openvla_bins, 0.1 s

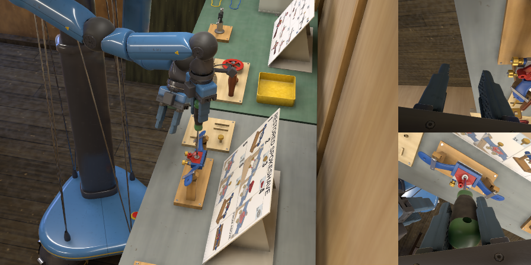R 1 -55 1404, -5 76 65, 49 59 -65, 34. L -105 -17 1543, -27 94 22, 88 34 -33, 42. Base. Camera 1157, 4 -76 -65

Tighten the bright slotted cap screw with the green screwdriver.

128 127 127 128 134 133 0 128 128 128 128 128 128 113 128 128 128
